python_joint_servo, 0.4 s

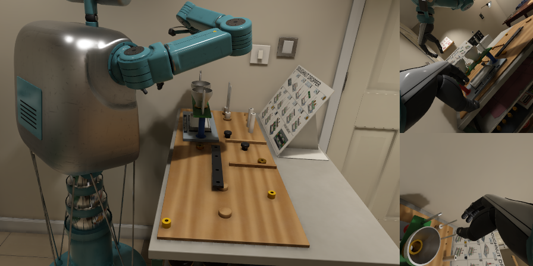R joints 115 28 -87 109 59 -82 57, 544 -63 293, 29 -15 -95, 90 38 21, 24, tips 15 27 124, 21 67 126, 4 67 125. L joints 19 22 -4 139 64 -84 -17, 388 103 142, 20 -37 -91, -44 79 -42, 54, tips 15 -12 125, 21 -81 126, 4 -82 125. Torso joints 298. Base. Camera -442 -932 532, 68 61 -41, 69 -72 7
right.servo_j([2.009, 0.487, -1.513, 1.897, 1.033, -1.424, 0.998])
right.gripper.move(0.024)
right.move_thumb(0.015, 0.027, 0.124)
right.move_index(0.021, 0.067, 0.126)
right.move_middle(0.004, 0.067, 0.125)
left.servo_j([0.326, 0.384, -0.078, 2.426, 1.113, -1.472, -0.294])
left.gripper.move(0.054)
left.move_thumb(0.015, -0.012, 0.125)
left.move_index(0.021, -0.081, 0.126)
left.move_middle(0.004, -0.082, 0.125)
torso.move(0.298)
base.move(0.000, 0.000, 0.000)

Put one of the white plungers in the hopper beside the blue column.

right.servo_j([1.996, 0.576, -1.594, 2.007, 0.832, -1.269, 0.849])
left.servo_j([0.329, 0.385, -0.078, 2.428, 1.113, -1.474, -0.291])
left.move_thumb(0.016, -0.012, 0.125)
